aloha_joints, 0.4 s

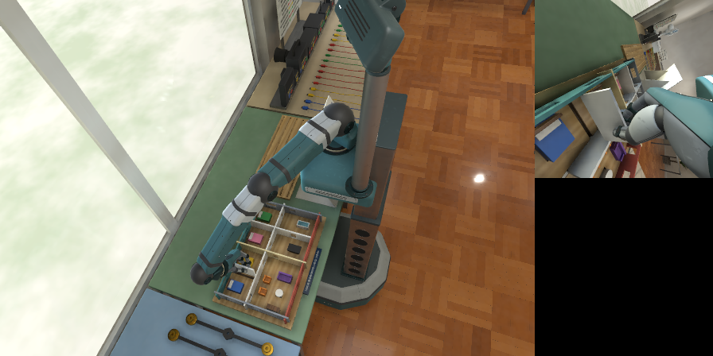R joints -62 90 37 97 139, 290 454 896, -46 -2 -89, 6 -100 -1, 0, tips 15 39 124, 21 55 126, 5 55 125. Torso joints 828. Base. Camera -114 826 2203, 29 -50 -82, -93 -34 -12
[-1.081, 1.570, 0.647, 1.693, 2.426, 0.00, 0.015, 0.039, 0.124, 0.021, 0.055, 0.126, 0.005, 0.055, 0.125, 0.828, 0.000, 0.000, 0.000]

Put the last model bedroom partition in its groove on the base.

[-1.080, 1.560, 0.664, 1.687, 2.425, 0.00, 0.019, 0.062, 0.114, 0.020, 0.041, 0.120, 0.004, 0.047, 0.121, 0.820, 0.000, 0.000, 0.001]
